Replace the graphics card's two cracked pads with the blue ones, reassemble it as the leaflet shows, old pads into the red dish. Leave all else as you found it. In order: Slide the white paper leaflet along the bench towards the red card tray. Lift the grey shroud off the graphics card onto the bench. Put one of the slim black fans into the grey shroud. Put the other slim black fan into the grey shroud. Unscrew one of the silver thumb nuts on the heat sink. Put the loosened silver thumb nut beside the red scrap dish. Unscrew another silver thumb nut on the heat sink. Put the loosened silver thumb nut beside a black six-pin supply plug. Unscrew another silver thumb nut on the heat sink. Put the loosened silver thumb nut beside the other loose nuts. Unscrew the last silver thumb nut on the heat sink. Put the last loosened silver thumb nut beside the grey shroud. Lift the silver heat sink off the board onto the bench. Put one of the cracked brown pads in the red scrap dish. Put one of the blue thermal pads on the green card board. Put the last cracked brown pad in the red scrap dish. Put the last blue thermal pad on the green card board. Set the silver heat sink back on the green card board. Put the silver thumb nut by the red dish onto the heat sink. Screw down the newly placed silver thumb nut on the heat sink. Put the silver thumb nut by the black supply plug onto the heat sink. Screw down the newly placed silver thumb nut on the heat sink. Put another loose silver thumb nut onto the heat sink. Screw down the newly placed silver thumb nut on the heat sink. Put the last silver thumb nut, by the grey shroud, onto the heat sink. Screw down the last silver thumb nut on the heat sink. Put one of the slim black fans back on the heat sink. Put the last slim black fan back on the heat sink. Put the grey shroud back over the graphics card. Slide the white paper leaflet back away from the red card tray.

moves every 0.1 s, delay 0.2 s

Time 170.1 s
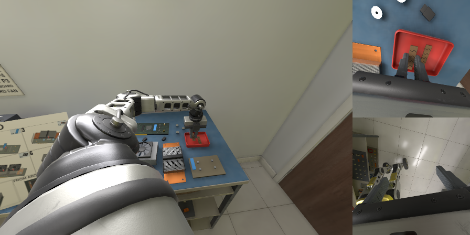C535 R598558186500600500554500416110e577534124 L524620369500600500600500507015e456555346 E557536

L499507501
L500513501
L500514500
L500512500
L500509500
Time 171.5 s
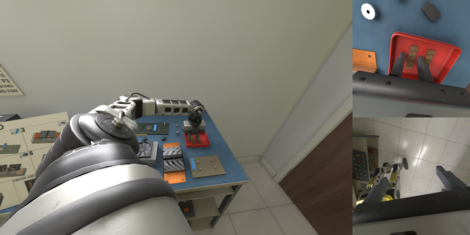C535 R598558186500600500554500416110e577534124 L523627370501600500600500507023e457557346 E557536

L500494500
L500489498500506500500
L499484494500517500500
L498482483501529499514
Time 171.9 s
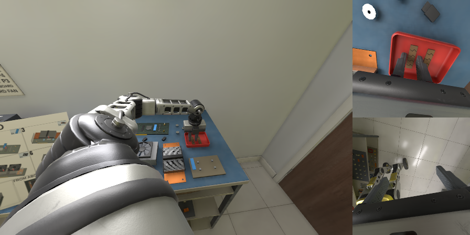C535 R598558186500600500554500416110e577534124 L523626370501600500600499507024e456557346 E557536

L496484469502541499500
L494489457502548498516
L494495449502550498500
L494499447502550498516
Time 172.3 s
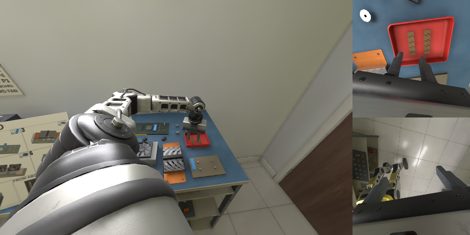C535 R598558186500600500554500416110e577534124 L522619362502600501593499464038e452552346 E557536

L494502449502548498500
L495505458502541499500
L497507472502531499500
L498507485501519499500
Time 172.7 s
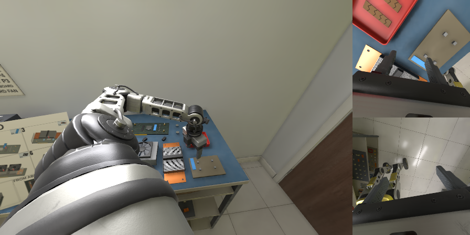C535 R598558186500600500554500416110e577534124 L519618337507600502536500407067e446549345 E557536

L499503495500508500500
hold
hold
hold
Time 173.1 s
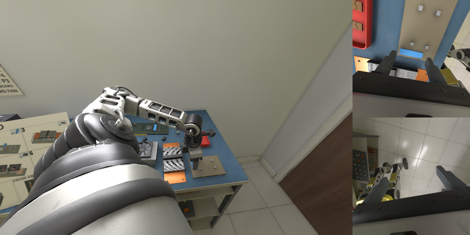C535 R598558186500600500554500416110e577534124 L519620331508600502511501401067e446550345 E557536

L501506500499499504500
L502511500499499508500
L502512500499500506500
L501510501
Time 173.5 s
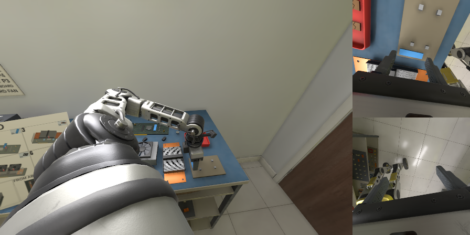C535 R598558186500600500554500416110e577534124 L519623331502600501512501401067e449553345 E557536

L500508500
L500505500
hold
hold
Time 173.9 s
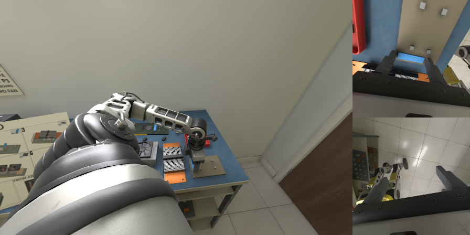C535 R598558186500600500554500416110e577534124 L519626331500600501512501401067e450555345 E557536

L500500500500500501490
hold
hold
hold
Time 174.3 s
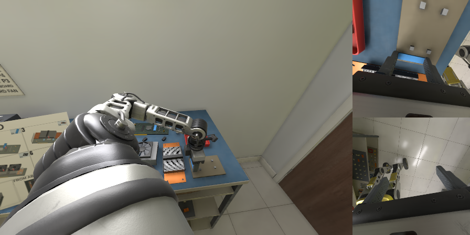C535 R598558186500600500554500416110e577534124 L519626331499600501512501401059e451555345 E557536

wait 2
L500496500
L499491501
L496485504
L490481509
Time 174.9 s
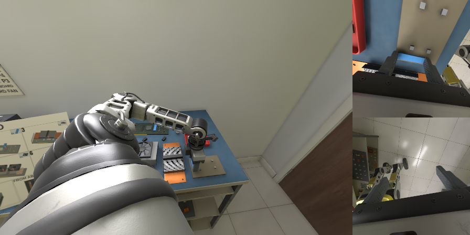C535 R598558186500600500554500416110e577534124 L519625331499600501512501401059e451555345 E557536

L476481520500501500500
L463483531500502500500
L456488538500502499500
L454493541499502499500
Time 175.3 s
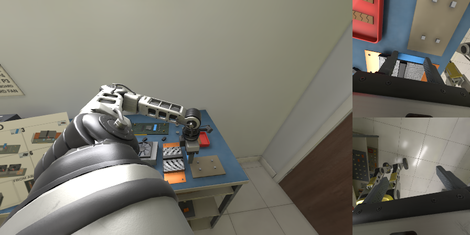C535 R598558186500600500554500416110e577534124 L511617338499600501511501401059e444547344 E557536

L453497541499502500500
L453499541500502500500
L453500541501502500500e485478486
L453501541500502500500e490487490
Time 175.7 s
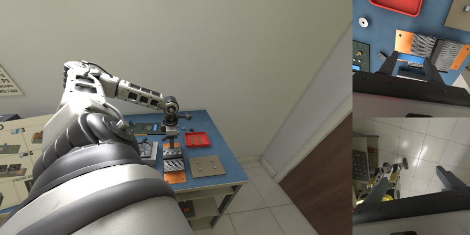C535 R598558186500600500554500416110e577534124 L488614358500600500508500400059e428525336 E557536

L453500541500503500500e492491492
L453500541
L453501541500502500500
L453503541500503500500
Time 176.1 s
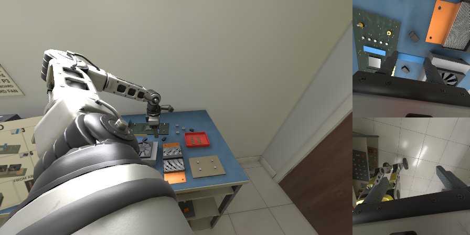C535 R598558186500600500554500416110e577534124 L467615377501600500505500400059e425521333 E557536

L455505540
L459508536501502501500
L474514522
L490517509500501500500
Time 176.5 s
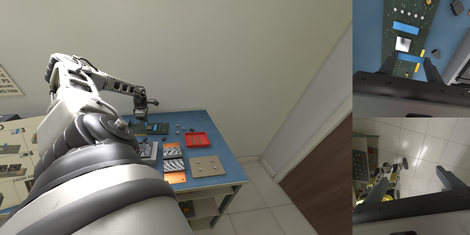C535 R598558186500600500554500416110e577534124 L447617394501600500502500400059e427525335 E557536

L498512502
hold
hold
hold
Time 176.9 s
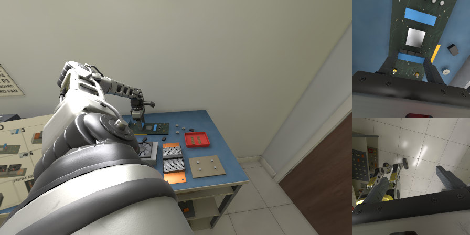C535 R598558186500600500554500416110e577534124 L445622396501600500501500400059e429529337 E557536

L501506501501501501500
L501512501
L500511500
L500507500
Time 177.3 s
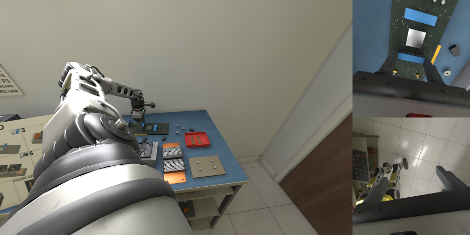C535 R598558186500600500554500416110e577534124 L445624397500600501500501400059e429530338 E557536

hold
hold
hold
L500500500499500500507
hold
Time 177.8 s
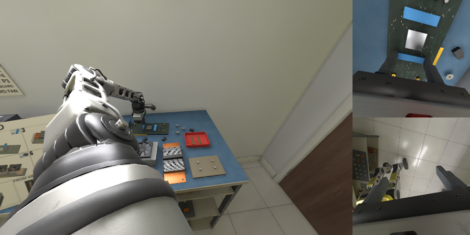C535 R598558186500600500554500416110e577534124 L445626397500600501500501400059e430531338 E557536

hold
hold
L500497500
L500492501
L501486499
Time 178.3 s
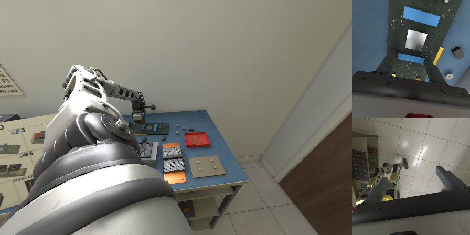C535 R598558186500600500554500416110e577534124 L445626397500600500500500400066e430531338 E557536

L503482496
L510479488500499500500
L521477476500498500500
L530480465500498500491e488478486
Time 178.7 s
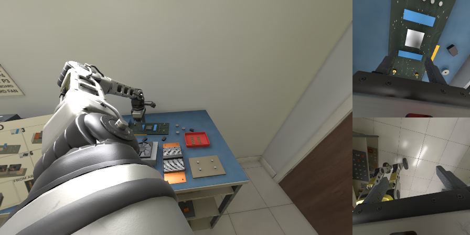C535 R598558186500600500554500416110e577534124 L446620396500600500500500400066e428528337 E557536

L534487460500498500500e490482487
L537493458499497500500e495488492
L538497456499497500500e498492496
L538499456499497500490
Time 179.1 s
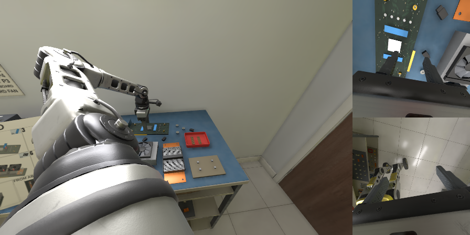C535 R598558186500600500554500416110e577534124 L458612382500600501503501400057e423519331 E557536

L538500457499497500500
L537502456499497500490
L537503456
L536504458500498499500
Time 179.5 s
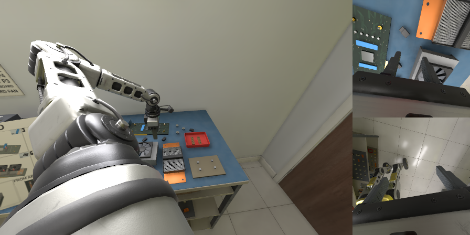C535 R598558186500600500554500416110e577534124 L477611360499600500508500400037e424518331 E557536

L535506460500497499500
L528509468499497500500
L518511480
L509509489
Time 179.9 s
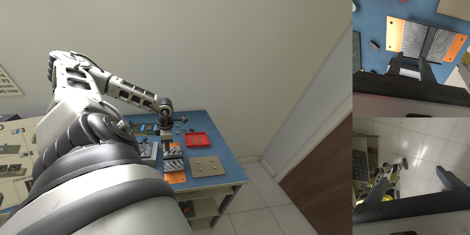C535 R598558186500600500554500416110e577534124 L490613344500600500511500401037e428523336 E557536

hold
L500501499
hold
hold
